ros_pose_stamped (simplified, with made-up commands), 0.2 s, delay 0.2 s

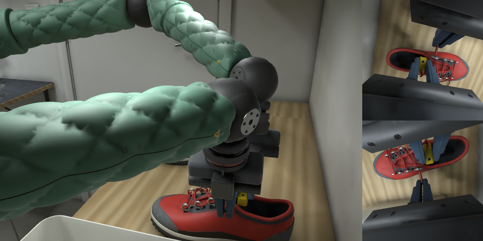R 865 -156 112, 2 23 -97, 99 -10 0, 4. L 898 -100 114, -4 -34 -94, -99 11 0, 18. Base. Camera 862 -610 467, -15 91 -38, 99 15 -1
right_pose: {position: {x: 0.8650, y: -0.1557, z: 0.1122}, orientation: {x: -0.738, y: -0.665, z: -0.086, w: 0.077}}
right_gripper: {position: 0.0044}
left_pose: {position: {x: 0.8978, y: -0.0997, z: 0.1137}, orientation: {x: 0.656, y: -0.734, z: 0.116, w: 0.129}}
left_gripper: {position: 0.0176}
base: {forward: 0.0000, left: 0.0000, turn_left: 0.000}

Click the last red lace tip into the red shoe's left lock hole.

right_pose: {position: {x: 0.8693, y: -0.1724, z: 0.1242}, orientation: {x: -0.758, y: -0.651, z: -0.027, w: 0.016}}
right_gripper: {position: 0.0004}
left_pose: {position: {x: 0.8979, y: -0.0996, z: 0.1141}, orientation: {x: 0.656, y: -0.734, z: 0.116, w: 0.129}}
left_gripper: {position: 0.0003}
base: {forward: -0.0001, left: 0.0000, turn_left: 0.000}
